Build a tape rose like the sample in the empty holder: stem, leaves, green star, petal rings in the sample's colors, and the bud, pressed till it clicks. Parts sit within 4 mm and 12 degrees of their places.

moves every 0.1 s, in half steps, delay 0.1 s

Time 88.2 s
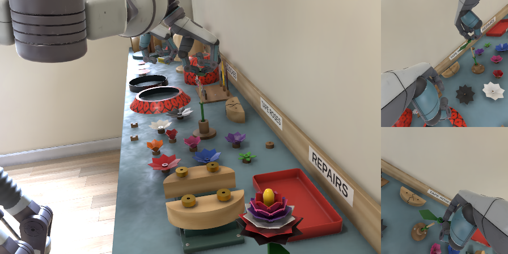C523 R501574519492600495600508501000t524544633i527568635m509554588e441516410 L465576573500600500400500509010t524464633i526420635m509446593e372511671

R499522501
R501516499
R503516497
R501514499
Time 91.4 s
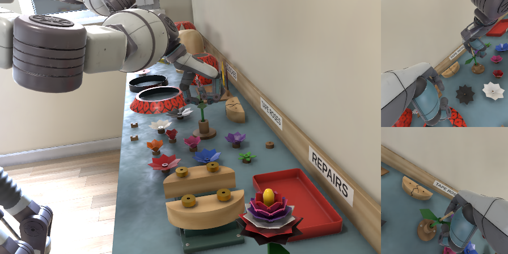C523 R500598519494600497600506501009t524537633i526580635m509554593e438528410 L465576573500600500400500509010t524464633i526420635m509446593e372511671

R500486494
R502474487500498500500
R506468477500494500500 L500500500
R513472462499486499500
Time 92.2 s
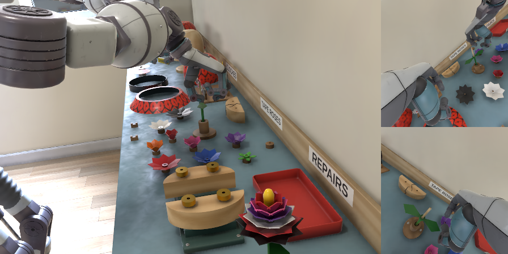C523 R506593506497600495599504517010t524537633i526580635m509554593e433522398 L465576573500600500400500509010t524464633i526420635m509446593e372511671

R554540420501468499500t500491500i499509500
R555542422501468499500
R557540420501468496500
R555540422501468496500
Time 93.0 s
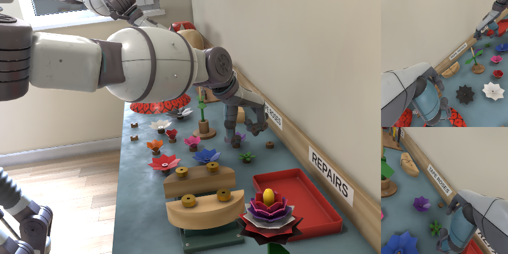C523 R529610473503600495580500560025t524526633i525590635m509554593e425522386 L465576573500600500400500509010t524464633i526420635m509446593e372511671

R501524499499498499500
R499508501
hold
hold
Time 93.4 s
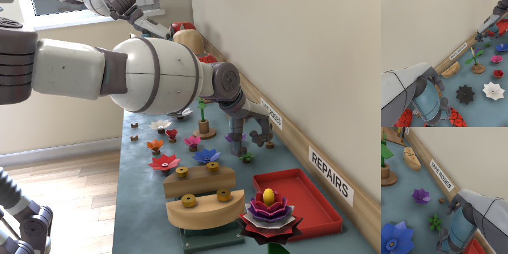C523 R531615471504600495578500563025t524526633i525590635m509554593e426524387 L465576573500600500400500509010t524464633i526420635m509446593e372511671

R500516500501502499500
R501530499
R501534499501502499500
R503524500
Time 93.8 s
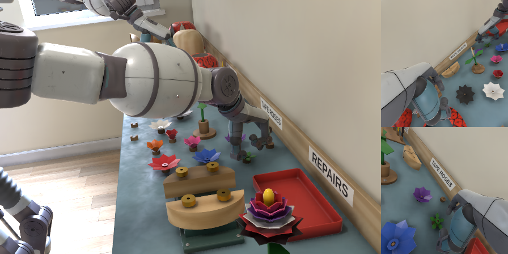C523 R530619471505600495578499562025t524526633i525590635m509554593e426526387 L465577573499600500400499509010t524464633i526420635m509446593e372511671

hold
R497504500
R500500500500500500500
hold
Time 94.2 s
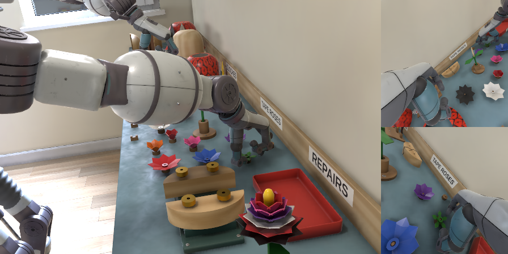C523 R531622471505600496579498562025t524526633i525590635m509554593e426527388 L465576573500600500400500509010t524464633i526420635m509446593e372511671

R500500500
Rt500502500i500498500
Rt500505500i500495500
hold
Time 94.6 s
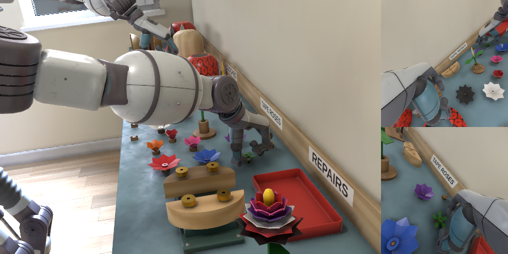C523 R531622471505600496579499562024t524527633i525589635m509554593e426527388 L465576573499600500400500509010t524464633i526420635m509446593e372511671

Ri501495500
Rt500502500i501495500
Ri501495500
Rt500502500i500495500
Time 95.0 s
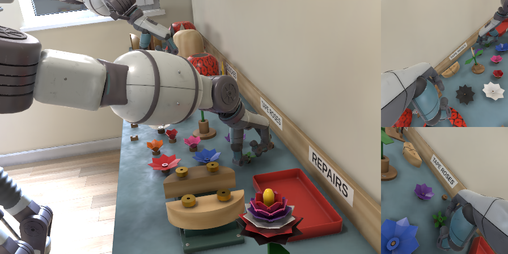C523 R531622471505600496579499562016t524532633i526582635m509554593e426527388 L465576573500600500400500509010t524464633i526420635m509446593e372511671

Rt500503500i500495500
Rt500504500i500495500
Rt500499500i500499500
Rt500499499i500500499m500500499
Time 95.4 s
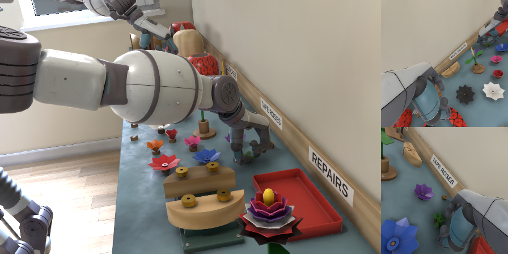C523 R531622471505600496579499562011t524534634i526578636m509554593e426527388 L465576573500600500400500509010t524464633i526420635m509446593e372511671

Rm500500498
Rm500500497
Ri500499500
hold
hold
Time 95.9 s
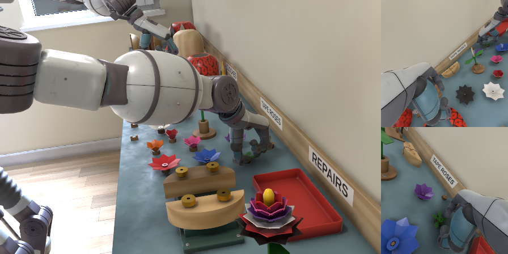C523 R531622471505600496579499562013t524533633i526578635m509554590e426527388 L465576573499600500400500509010t524464633i526420635m509446593e372511671

R500486500
R497468506500504500500
R487452518500512500500
R474446533500522500500t500501501
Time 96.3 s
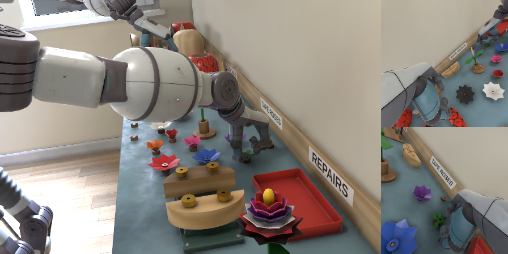C523 R531619472505600496580498561012t524533633i526578635m509554590e425526387 L465576573499600500400500509010t524464633i526420635m509446593e372511671

R462440550499530501500
R455434560499534501500t500501500
R452430566500536500500i500499500
R452428566500536500500t500501499
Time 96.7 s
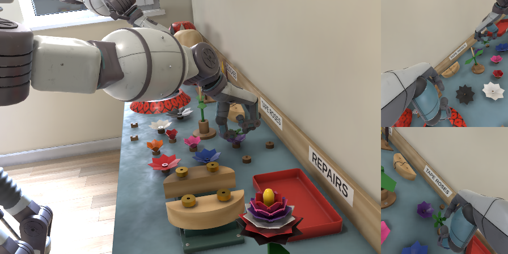C523 R523606481504600495590499543012t524534634i526578635m509554590e425524386 L465576573499600500400500509010t524464633i526420635m509446593e372511671

R452426566499536501500
R452428566499536501500
R452430566499536501500
R451430567499536501500
